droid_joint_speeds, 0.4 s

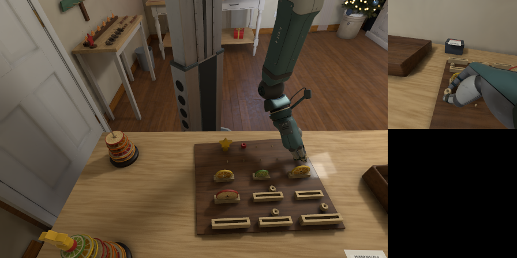R joints 21 105 81 -54 48, 533 -142 41, 47 30 -83, 54 -84 0, 7, tips 15 31 125, 15 61 126, 6 44 68. Torso joints 980. Base. Camera 597 -621 564, -55 43 -71, 67 74 -7

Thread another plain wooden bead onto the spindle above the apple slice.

[0.36, -0.33, 0.67, -0.34, -0.01, 1.00, 0.000, 0.000, 0.000, 0.000, 0.000, 0.000, 0.000, 0.000, 0.000, 0.000, 0.000, 0.000, 0.000]
